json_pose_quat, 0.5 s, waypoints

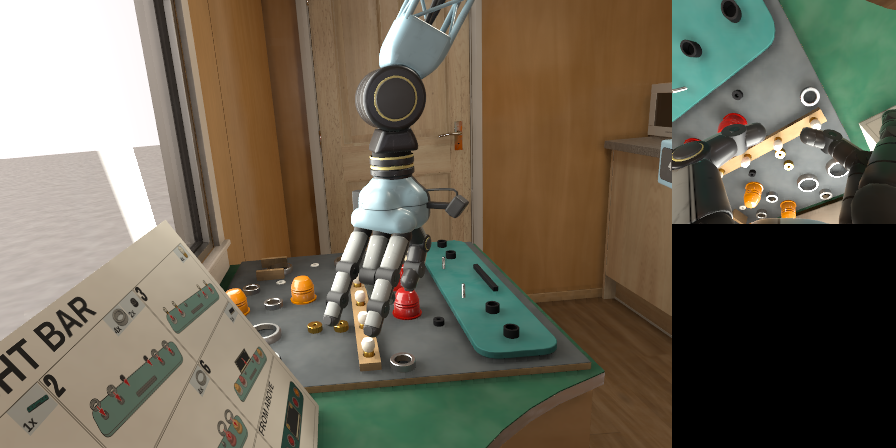R 625 212 98, 1 0 -100, 38 93 0, 41, tips 0 -35 161, 30 124 158, 0 30 159, -30 124 157. Base. Camera 550 847 381, 24 -94 -26, -97 -22 -9
{"arm": {"position": [0.625, 0.212, 0.098], "rotation": [0.003, 0.193, 0.981, 0.000], "gripper": 0.041, "thumb": [0.000, -0.035, 0.161], "index": [0.030, 0.124, 0.158], "middle": [0.000, 0.030, 0.159], "ring": [-0.030, 0.124, 0.157]}, "base": [0.000, 0.000, 0.000]}

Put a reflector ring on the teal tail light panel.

{"arm": {"position": [0.617, 0.265, 0.071], "rotation": [0.003, 0.141, 0.990, 0.003], "gripper": 0.045, "thumb": [0.000, -0.036, 0.158], "index": [0.030, 0.125, 0.157], "middle": [0.000, 0.033, 0.159]}}
